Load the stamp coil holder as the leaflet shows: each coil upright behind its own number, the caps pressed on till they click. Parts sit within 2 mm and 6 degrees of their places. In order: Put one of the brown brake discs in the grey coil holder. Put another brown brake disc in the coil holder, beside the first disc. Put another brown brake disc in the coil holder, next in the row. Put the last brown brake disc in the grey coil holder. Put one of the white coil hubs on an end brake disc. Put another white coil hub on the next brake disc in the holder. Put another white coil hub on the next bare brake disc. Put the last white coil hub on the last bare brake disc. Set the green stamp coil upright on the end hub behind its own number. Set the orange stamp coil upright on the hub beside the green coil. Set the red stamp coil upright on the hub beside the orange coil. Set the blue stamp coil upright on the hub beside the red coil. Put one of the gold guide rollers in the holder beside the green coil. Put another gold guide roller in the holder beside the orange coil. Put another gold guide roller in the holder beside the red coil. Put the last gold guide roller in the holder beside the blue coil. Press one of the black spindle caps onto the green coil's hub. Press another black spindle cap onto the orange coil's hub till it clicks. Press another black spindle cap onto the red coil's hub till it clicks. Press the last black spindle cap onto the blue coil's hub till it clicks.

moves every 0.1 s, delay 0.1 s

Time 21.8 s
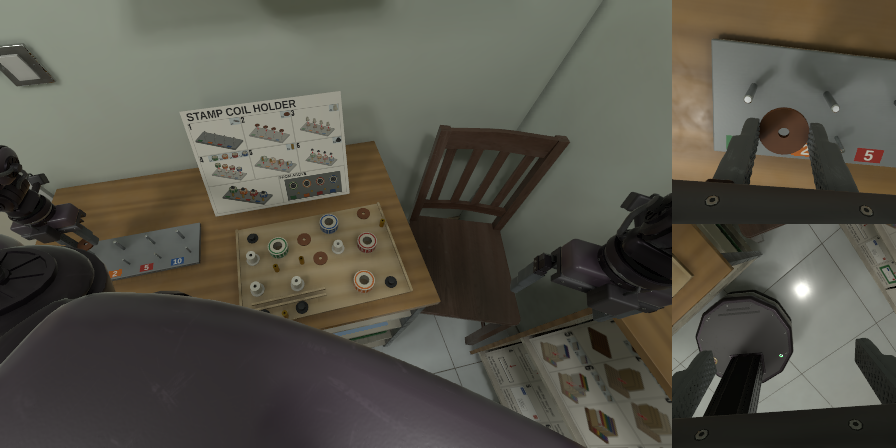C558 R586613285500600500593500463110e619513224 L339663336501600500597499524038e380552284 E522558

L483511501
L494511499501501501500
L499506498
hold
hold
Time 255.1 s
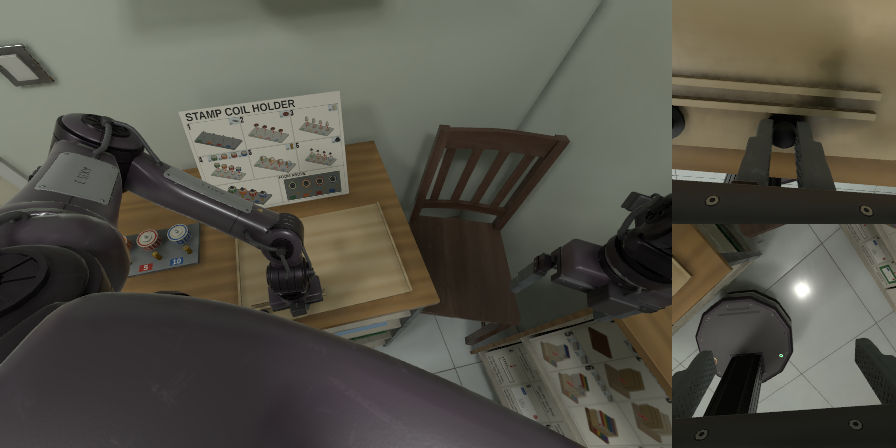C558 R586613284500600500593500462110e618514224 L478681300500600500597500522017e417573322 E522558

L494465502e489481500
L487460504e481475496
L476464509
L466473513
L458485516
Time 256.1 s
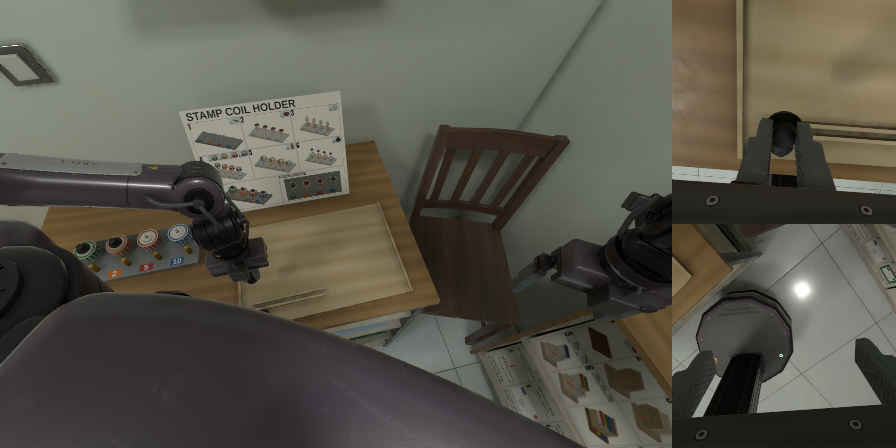C558 R586613284500600500593500462110e619514224 L448659313500600499597500522017e385555296 E522558

L453500518
L453500518e490497471
L453499518e492500475
L454499519
L454500519
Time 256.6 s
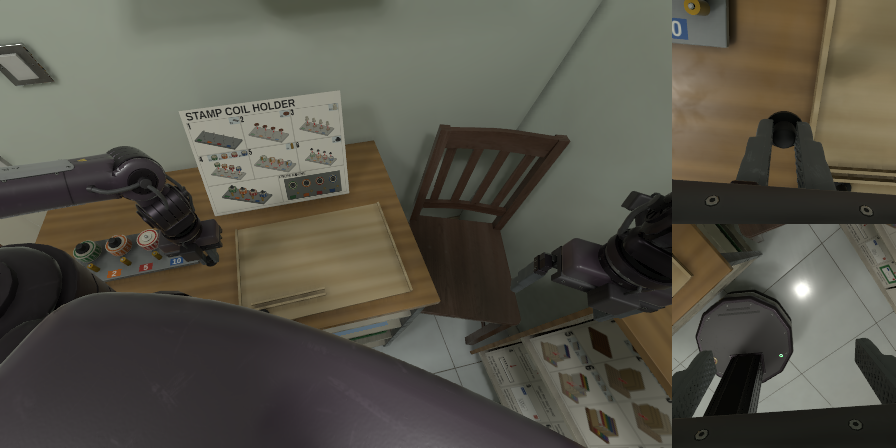C558 R586613285500600500593500462110e619514224 L422659324500600499597500522017e377552278 E522558

L454499519
L454499519
L454499518
L454499518
L454499518
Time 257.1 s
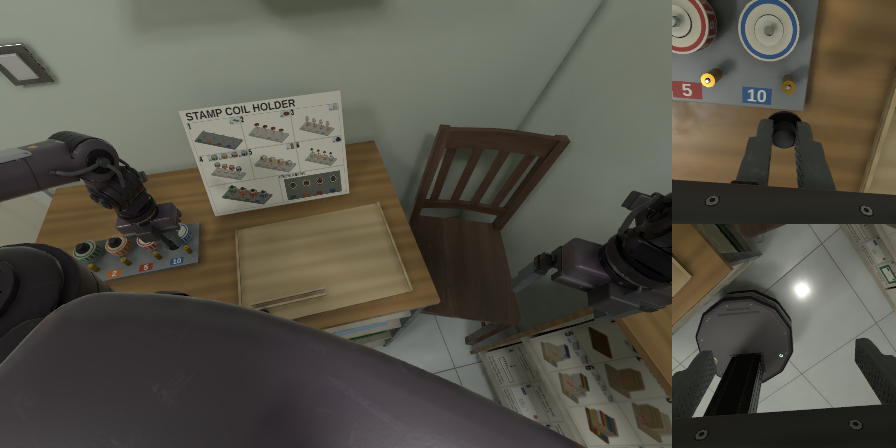C558 R586613285500600500593500462110e619514224 L396659335500600499597500522017e376551275 E522558

L455502518
L458505517
L468511513
L478516508
L489515503
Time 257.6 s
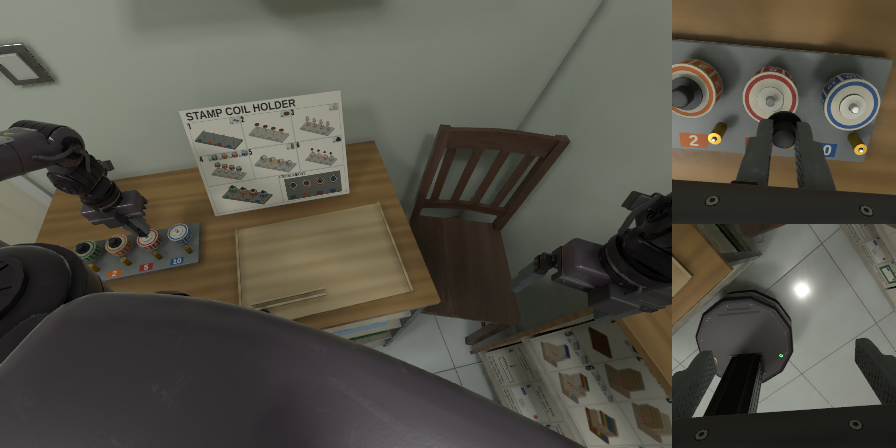C558 R586613284500600500593500462110e619514224 L374662344500600499597500522017e379552282 E522558

L497512500
L500506498
hold
hold
L501499499
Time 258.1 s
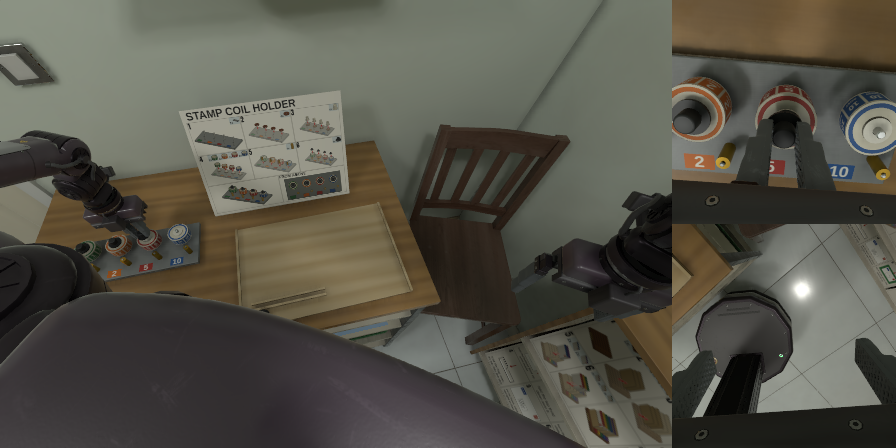C558 R586613284500600500593500462110e619514224 L370667345500600499597500522017e380553286 E522558

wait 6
L502498498
hold
hold
L500499499
hold
L500500499
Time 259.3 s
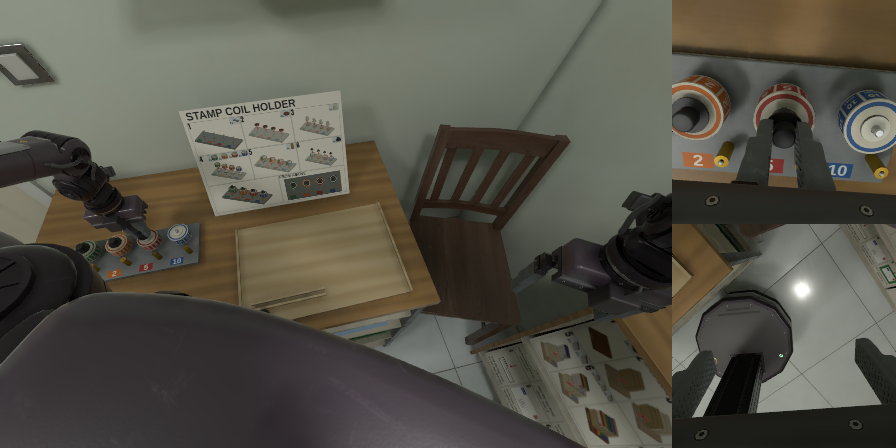C558 R586613284500600500593500462110e619514224 L371667345500600500597500522017e380553286 E522558

L501501499
L501502499
L501503499
L500503498
L500502498
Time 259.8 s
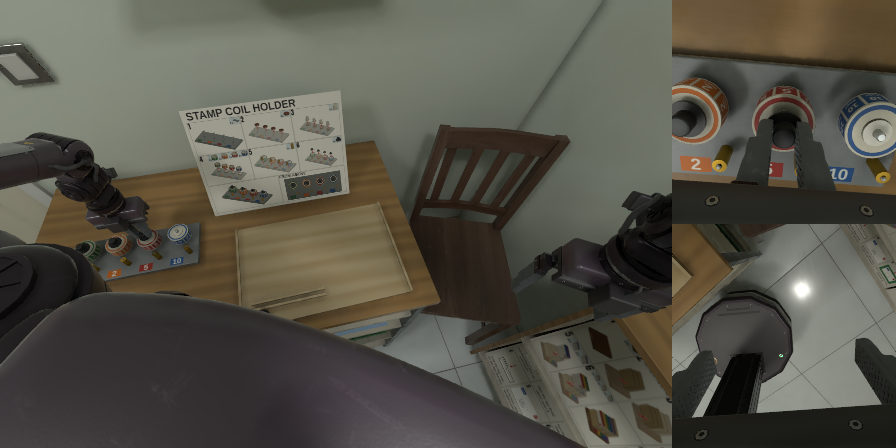C558 R586613284500600500593500462110e619514224 L371669345500600500597500522017e380553287 E522558

L500502499
L500504499
L501505499
L501506498
L500507498
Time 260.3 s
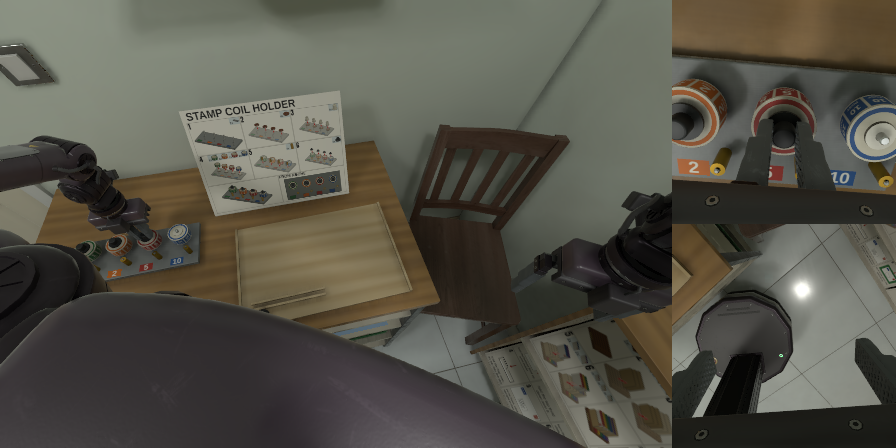C558 R586613285500600500593500462110e618514225 L370670346500600500597500522017e380554288 E522558

hold
L500505498
L500503498
L500501498
L500498498
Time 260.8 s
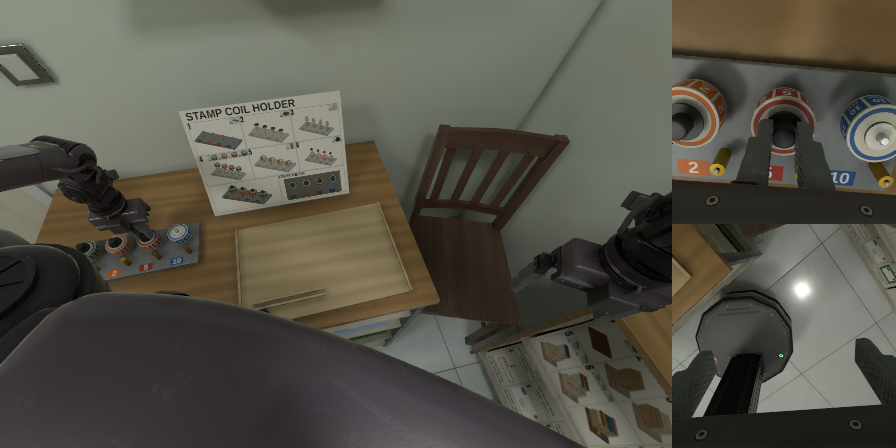C558 R586613285500600500593500462110e618514225 L371670346500600500597500522017e381554288 E522558

L500497498
hold
hold
hold
hold
hold
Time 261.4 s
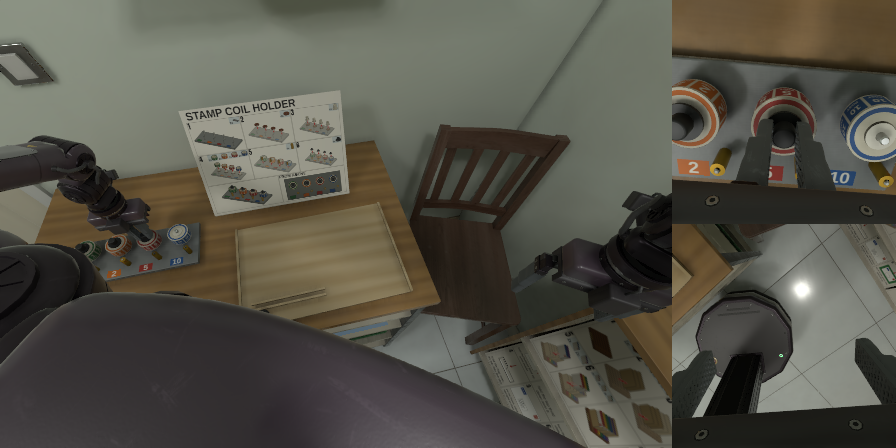C558 R586613284500600500593500462110e619514224 L371670345500600500597500522017e381553287 E522558

hold
L500498499500500500512
hold
hold
hold
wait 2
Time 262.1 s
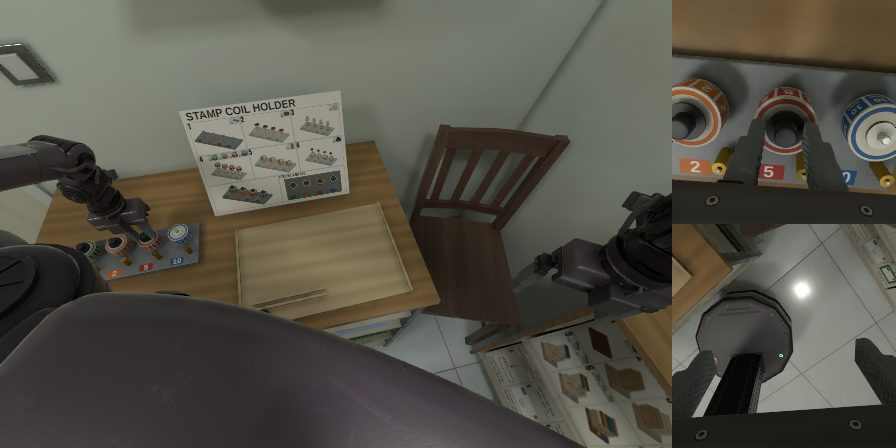C558 R586613284500600500593500462110e619514224 L371670345500600500597500522029e381553287 E522558

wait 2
L501489498
L503479497
L511476492e494498483
L521480486e494499480
L532487480e494499478
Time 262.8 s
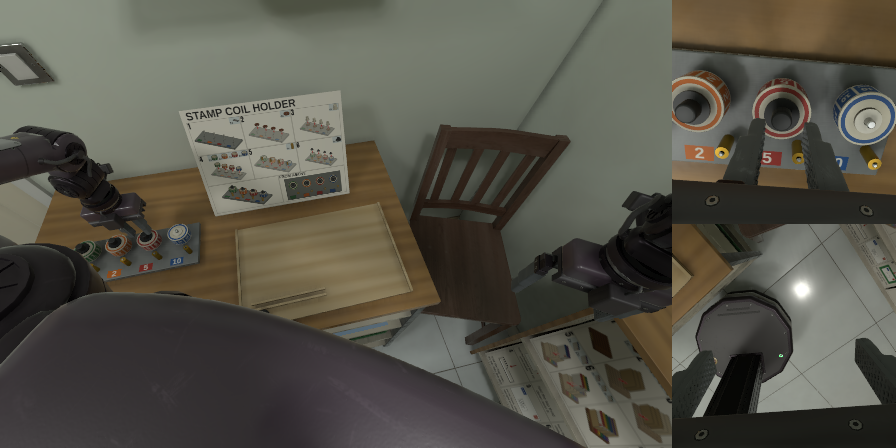C558 R586613284500600500593500462110e619514224 L373663344500600500597500522029e379552282 E522558

L540493475
L544497473
L544498473
L544499473
L544499473e498500493
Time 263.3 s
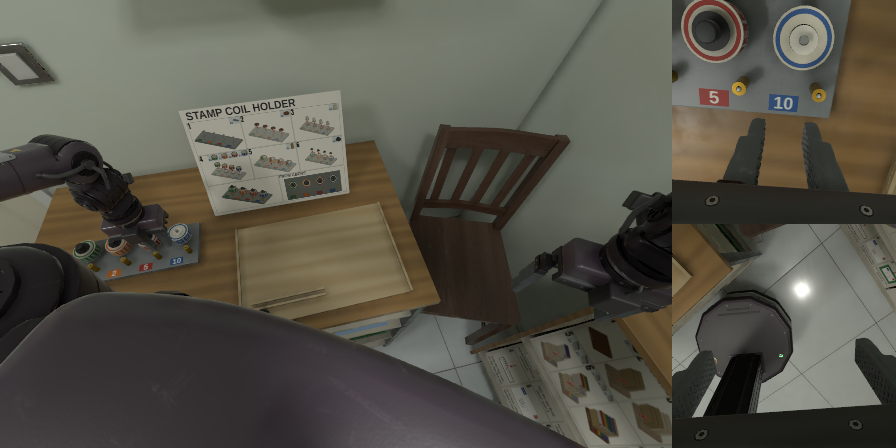C558 R586613285500600500593500462110e619513224 L394659332500600500598500522029e376550272 E522558

L545499473e499503497
L545500473e500503502
L544500472
L544499473
L544499473
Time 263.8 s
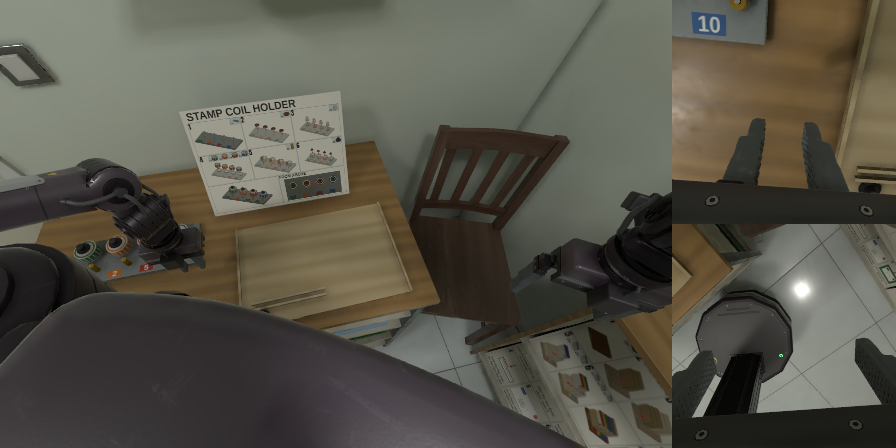C558 R586613285500600500593500462110e619514225 L418660318500600500597500522029e376552271 E522558

L544500473
L544500473501499499500
L544501472
L542505474500500500500
L538511476
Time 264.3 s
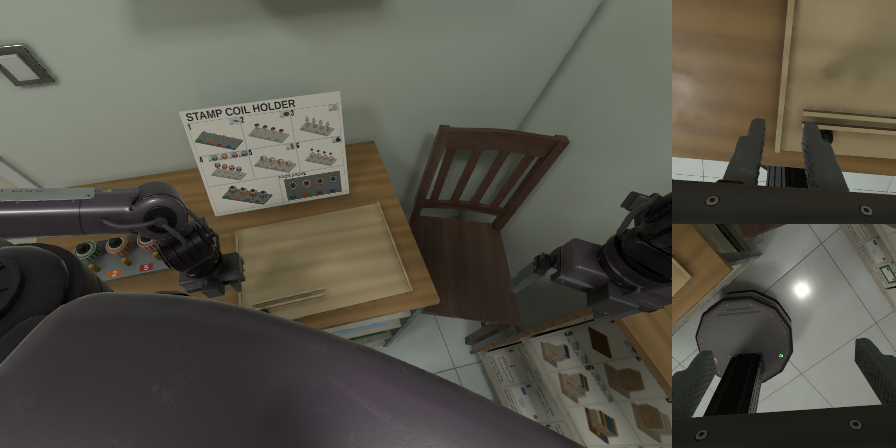C558 R586613285500600500593500462110e619514225 L442660303500600501597500523029e379553285 E522558

L528519483
L517524489
L507521494
L501515497
L499507499
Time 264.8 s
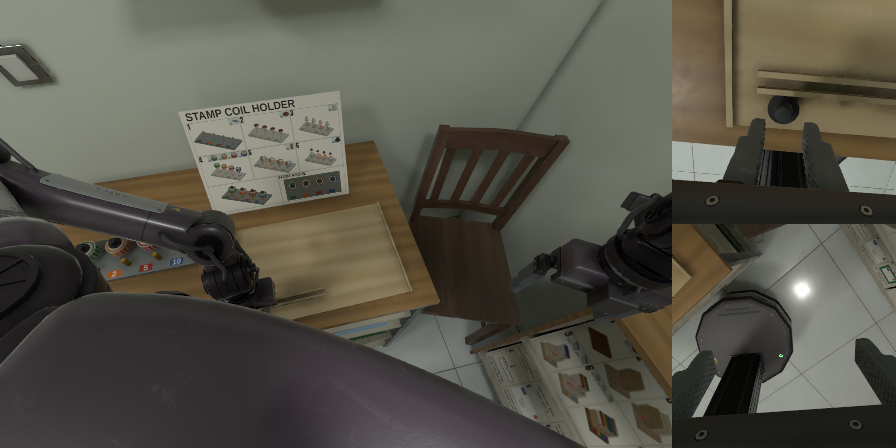C558 R586613284500600500593500462110e618514224 L455670295500600500597500523029e391561304 E522558

hold
L500500500
hold
hold
hold
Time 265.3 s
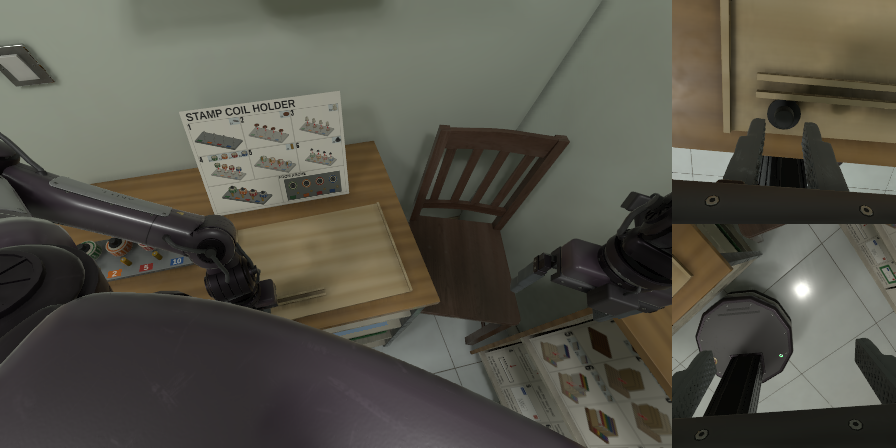C558 R586613284500600500593500462110e618514224 L455672295500600500597500523029e391562305 E522558

hold
hold
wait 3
L499508499
L500517499
L500519499
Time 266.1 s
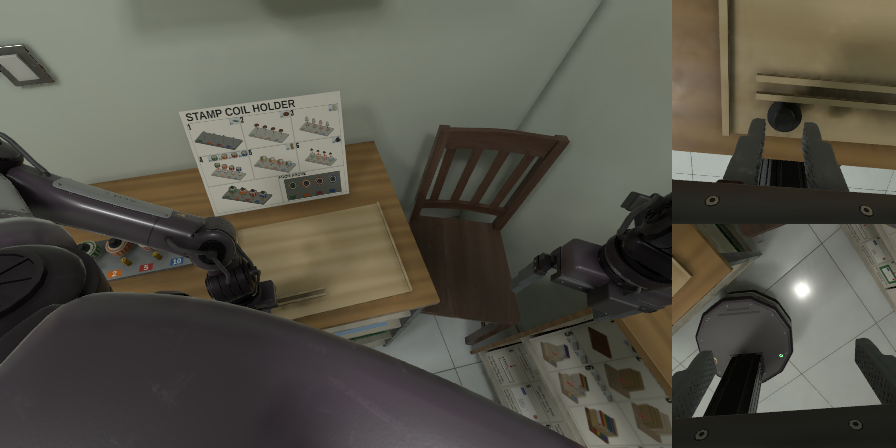C558 R586613285500600500593500462110e618514224 L455675295500600500597500523029e392562305 E522558

L500516500
L500509499
hold
hold
L500499499500500500471
hold
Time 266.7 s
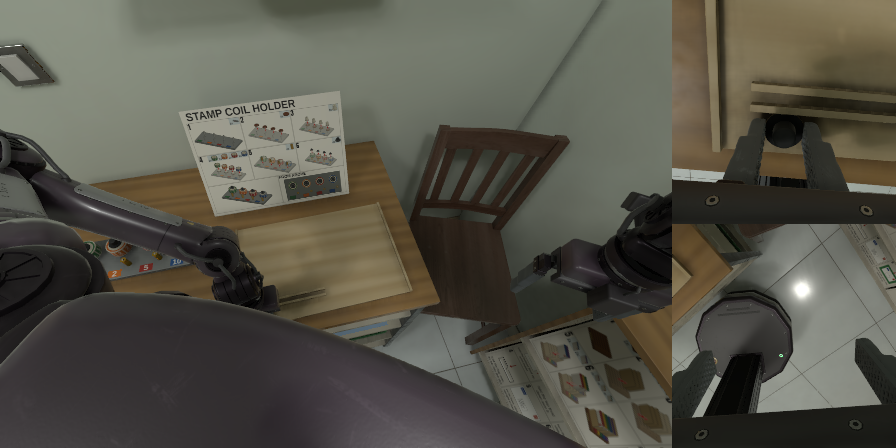C558 R586613284500600500593500462110e618514224 L455681295500600500597500523029e394565307 E522558

hold
hold
hold
hold
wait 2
L500488499
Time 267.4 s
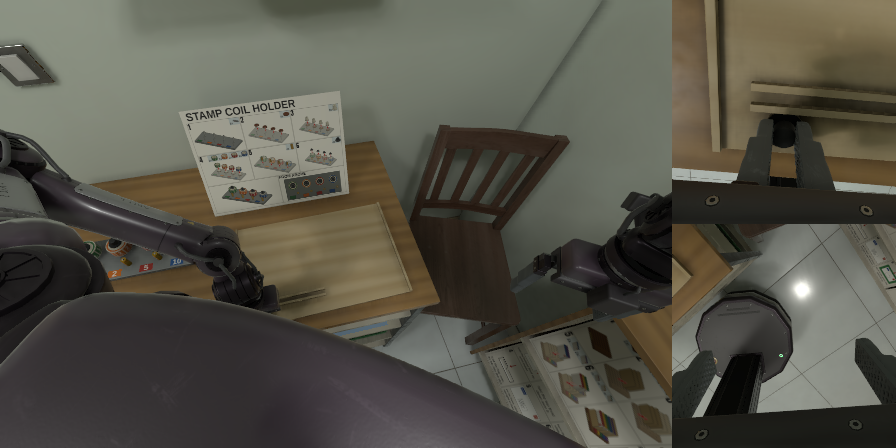C558 R586613284500600500593500462110e618514224 L455681295500600500597500523016e394565307 E522558

L499475500
L494465504
L488460508
L480464515
L472474522
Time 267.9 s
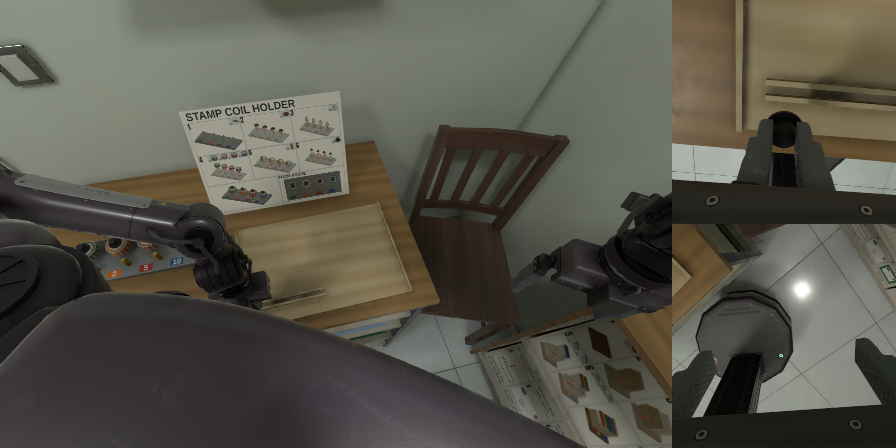C558 R586613284500600500593500462110e618514224 L452664298500600500597499523016e387558300 E522558

L465485529
L461494532
L460499532
L460500533e494498481
L461499533e496501487
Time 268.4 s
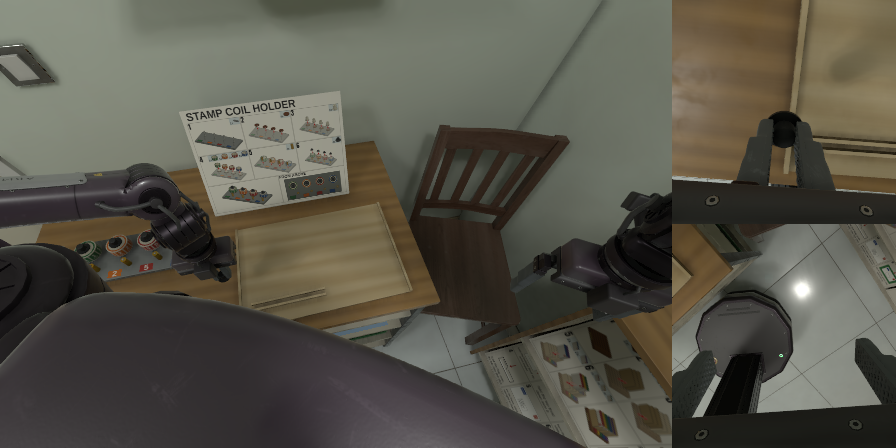C558 R586613285500600500593500462110e619514224 L432659315500600500597500523016e378552282 E522558

L461499532
L461499532
L460499532
L461500532
L461500532
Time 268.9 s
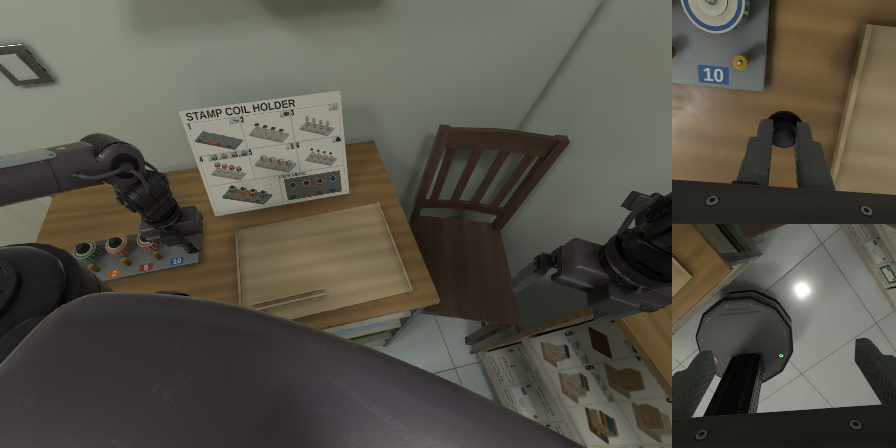C558 R586613285500600500593500462110e619514224 L410659333500600500597500523016e377551278 E522558

L462502532
L465505529
L472510522
L481515515
L491516507
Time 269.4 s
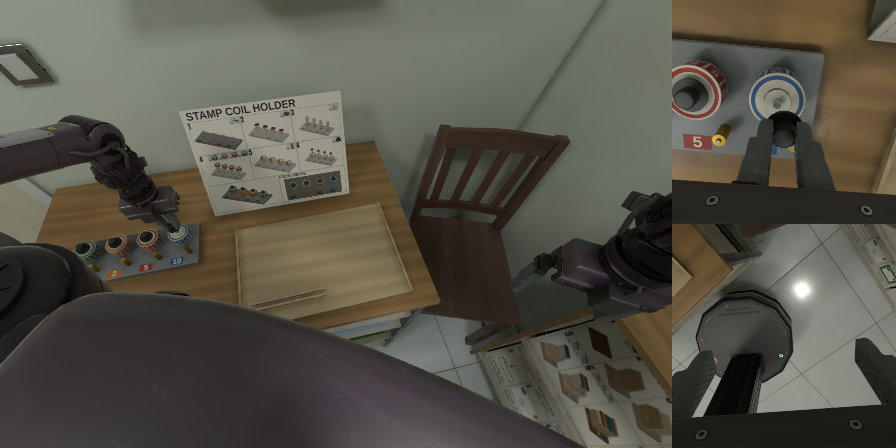C558 R586613284500600500593500462110e619514224 L392663349500600500597500523016e380552286 E522558

L498512501
L500506499
hold
hold
hold
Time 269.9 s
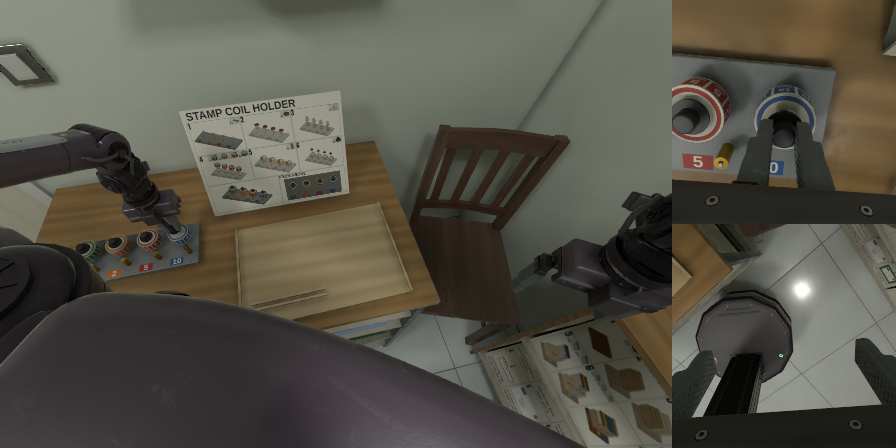C558 R586613284500600500593500462110e619514224 L390668350500600500597500523016e382554290 E522558

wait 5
L502498499
hold
hold
hold
hold
L500499498
L500500498
L501501498
